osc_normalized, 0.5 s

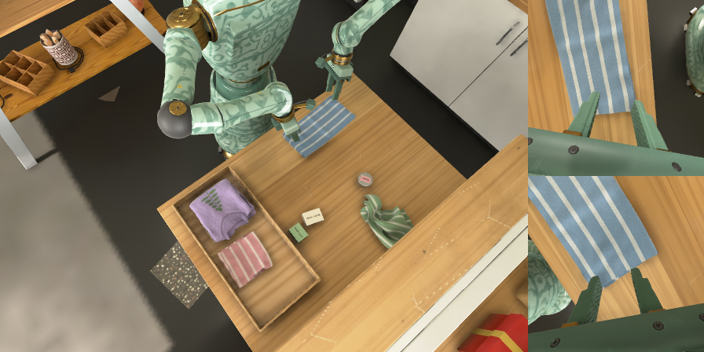R 471 -113 65, 20 21 -96, 94 -30 13, 40. L 430 106 60, 25 -27 -93, -88 33 -34, 43. Base. Camera 810 -497 1011, -28 21 -94, 62 79 -1

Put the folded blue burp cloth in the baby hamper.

[0.187, 0.071, 0.090, -0.025, 0.244, -0.349, 0.13, 0.009, -0.104, 0.071, 0.176, -0.037, -0.341, 0.13, 0.000, 0.000, 0.000]
